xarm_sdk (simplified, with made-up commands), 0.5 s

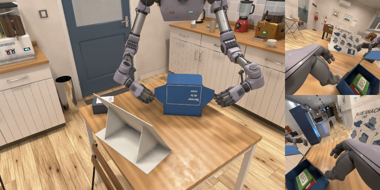R 459 -207 172, -19 80 -57, 96 26 4, 51, tips 15 14 124, 23 79 125, 5 80 125, -14 80 122, -35 79 109. L 505 177 174, -38 -73 -57, -87 49 -5, 49, tips 15 -14 124, 23 -79 125, 5 -79 125, -14 -80 121, -35 -80 109. Base. Camera 1537 -213 810, -86 -4 -51, -3 100 -4
right.set_servo_cartesian([458.5, -206.8, 172.4, 176.1, -55.0, 108.4])
right.set_gripper_position(449)
right.move_thumb(14.9, 13.9, 124.4)
right.move_index(23.4, 79.3, 125.2)
right.move_middle(5.0, 79.8, 124.9)
right.move_ring(-13.7, 79.6, 121.6)
right.move_little(-34.9, 79.5, 109.3)
left.set_servo_cartesian([505.2, 176.6, 173.6, -175.4, -55.1, -122.8])
left.set_gripper_position(438)
left.move_thumb(14.9, -14.4, 124.2)
left.move_index(23.4, -78.8, 125.2)
left.move_middle(5.0, -78.9, 124.9)
left.move_ring(-13.7, -79.6, 121.4)
left.move_little(-34.9, -79.7, 109.4)
base.move(0.0, 0.0, 0.0)

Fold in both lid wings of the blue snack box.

right.set_servo_cartesian([433.0, -171.7, 175.6, 161.2, -49.4, 119.9])
right.set_gripper_position(379)
right.move_thumb(15.0, 13.9, 124.4)
right.move_index(23.4, 79.6, 125.2)
right.move_ring(-13.7, 79.2, 121.6)
right.move_little(-34.8, 79.6, 109.3)
left.set_servo_cartesian([472.4, 150.0, 176.9, -161.3, -49.4, -134.1])
left.set_gripper_position(361)
left.move_thumb(15.0, -13.8, 124.2)
left.move_index(23.4, -78.9, 125.2)
left.move_ring(-13.7, -79.9, 121.5)
left.move_little(-34.9, -79.9, 109.4)
base.move(-0.1, -0.1, 0.0)
